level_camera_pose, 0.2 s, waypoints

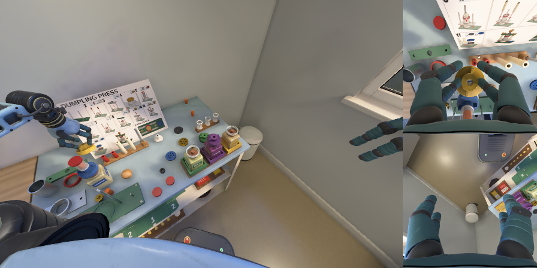R 389 223 137, 0 100 0, -98 0 21, 112, tips 19 -66 131, 19 66 131, -19 66 131, -19 -66 131. L -510 461 347, -7 99 12, 89 1 46, 23, tips 19 20 131, 19 -20 131, -19 -22 131, -19 22 131. Base. Head 12 50. Camera 636, 0 77 64, 100 0 0
R597556284500600500402500521112t500500500i500500500m500500500r500500500 L373615337493599512589501546023t500500500i500500500m500500500r500500500 B500500500 E500500

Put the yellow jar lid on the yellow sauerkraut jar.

L386610343498600503590500543024m500511497r500490497 E501500
